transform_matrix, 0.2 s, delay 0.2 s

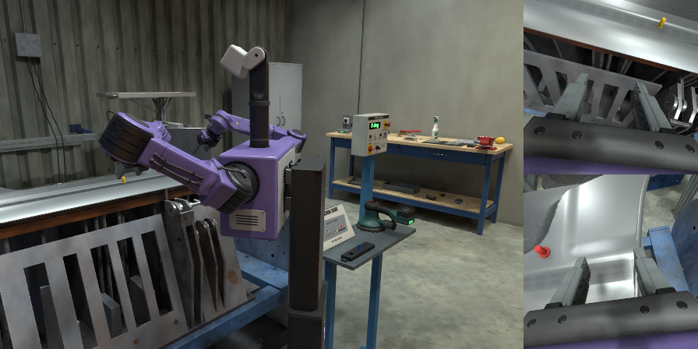R 451 -471 428, 65 -38 -66, -51 -86 0, 60. L 493 44 428, 69 -33 -65, -43 -90 0, 60. Base. Camera -234 1164 710, 23 -95 -22, -97 -23 0
right matrix: 0.566 -0.506 0.651 0.451 -0.331 -0.863 -0.383 -0.471 0.755 0.002 -0.656 0.428; gripper: 0.060
left matrix: 0.582 -0.434 0.687 0.493 -0.283 -0.901 -0.330 0.044 0.762 -0.003 -0.647 0.428; gripper: 0.060
base: 0.000 0.000 0.000

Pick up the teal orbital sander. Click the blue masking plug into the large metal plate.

right matrix: 0.563 -0.506 0.653 0.447 -0.330 -0.863 -0.384 -0.470 0.757 0.001 -0.653 0.430
left matrix: 0.579 -0.435 0.690 0.489 -0.283 -0.901 -0.330 0.045 0.765 -0.004 -0.644 0.429
base: -0.053 -0.001 0.056
